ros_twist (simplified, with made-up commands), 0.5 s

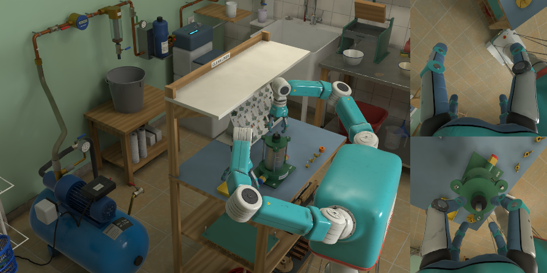R 460 -332 271, 1 0 -100, -92 39 -1, 60, tips 0 -36 123, 37 0 123, 0 37 123, -37 0 123. L 417 179 312, 0 0 -100, 0 -100 0, 126, tips 0 73 123, 73 0 123, 0 -73 123, -73 0 123. Base. Camera -155 1532 1486, 39 -74 -55, -88 -47 0

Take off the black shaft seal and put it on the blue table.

right_twist: {linear: {x: -0.002, y: -0.001, z: -0.041}, angular: {x: 0.01, y: 0.01, z: -0.01}}
right_gripper: {position: 0.050}
right_thumb: {thumb_x: 0.000, thumb_y: 0.012, thumb_z: 0.000}
right_index: {index_x: -0.010, index_y: 0.000, index_z: 0.000}
right_middle: {middle_x: 0.000, middle_y: -0.010, middle_z: 0.000}
right_ring: {ring_x: 0.010, ring_y: 0.000, ring_z: 0.000}
left_twist: {linear: {x: 0.000, y: 0.000, z: 0.000}, angular: {x: 0.00, y: 0.00, z: 0.00}}
left_gripper: {position: 0.126}
left_thumb: {thumb_x: 0.000, thumb_y: 0.000, thumb_z: 0.000}
left_index: {index_x: 0.000, index_y: 0.000, index_z: 0.000}
left_middle: {middle_x: 0.000, middle_y: 0.000, middle_z: 0.000}
left_ring: {ring_x: 0.000, ring_y: 0.000, ring_z: 0.000}
cmd_vel: {linear: {x: 0.000, y: 0.000}, angular: {z: 0.000}}
